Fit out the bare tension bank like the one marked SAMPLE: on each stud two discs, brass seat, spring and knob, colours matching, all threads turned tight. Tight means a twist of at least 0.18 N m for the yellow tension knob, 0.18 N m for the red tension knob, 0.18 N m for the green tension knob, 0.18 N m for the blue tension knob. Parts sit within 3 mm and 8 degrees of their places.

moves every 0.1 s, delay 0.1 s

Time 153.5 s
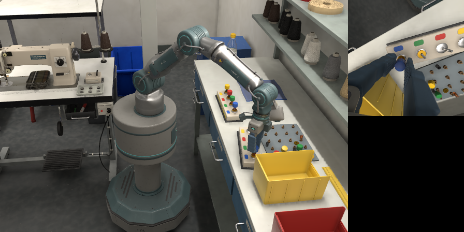C534 R592744541500600501575499566024e526649601

R505499496498561500500
R503499495498561500500
R502499494498560500500
R501499494499560500500
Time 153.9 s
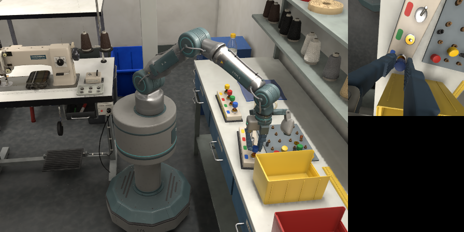C534 R594744538500600501599500483024e527651600

R499499494499561500500
R498499494499561500500
R496499494499561500500
R495499495499560500500
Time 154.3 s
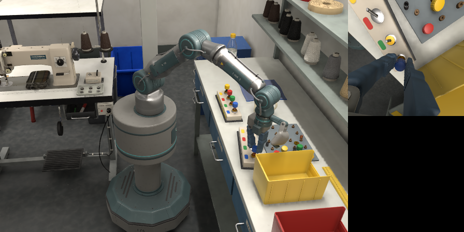C534 R594744536501600500549500413024e527652598

R494499496499560501500
R493499498499559501510
R494499499499552500509
R495499500499542500500
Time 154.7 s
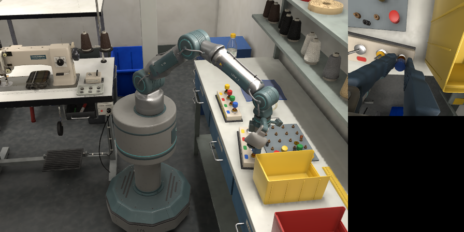C534 R591744534500600500469500405035e526652598

R496498501500525500500
hold
hold
hold
